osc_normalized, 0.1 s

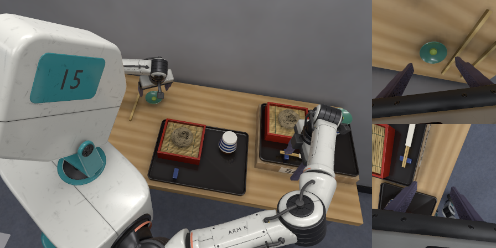R 582 -326 1020, 0 0 -100, -73 -68 0, 86. L 561 324 886, 19 37 -91, -89 46 0, 108. Base. Camera -6 -346 1866, 44 37 -82, 68 -73 4

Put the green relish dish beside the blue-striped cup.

[0.000, 0.000, 0.000, 0.000, 0.000, 0.000, -0.34, 0.001, 0.003, -0.057, 0.000, 0.000, 0.000, -0.68, 0.000, 0.000, 0.000]
